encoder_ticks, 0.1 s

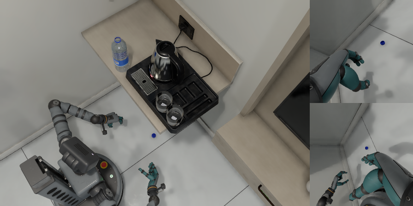R joints 24 93 -51 121 -19 27 -149, 364 -154 340, -1 100 0, 72 1 -69, 96, tips 15 -12 123, 21 106 124, 4 107 126, -13 107 122, -28 105 102. L joints 98 82 -124 133 35 -46 64, 384 236 223, 5 -1 -100, -98 17 -5, 52, tips 15 -13 124, 24 -81 126, 6 -80 126, -10 -40 66, -21 -39 60. Torso joints 67. Camera 148 -522 2193, 25 34 -91, 80 -60 0
2322,3104,1467,3425,1835,2357,355,96,15,-12,123,21,106,124,4,107,126,-13,107,122,-28,105,102,3166,2981,637,3557,2442,1528,2781,52,15,-13,124,24,-81,126,6,-80,126,-10,-40,66,-21,-39,60,67

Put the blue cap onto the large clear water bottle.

2322,3110,1477,3429,1831,2360,370,96,15,-12,123,21,106,124,4,107,125,-13,107,122,-28,105,102,3164,2987,653,3561,2460,1520,2766,52,15,-14,124,24,-81,126,6,-79,125,-10,-41,66,-21,-39,60,43
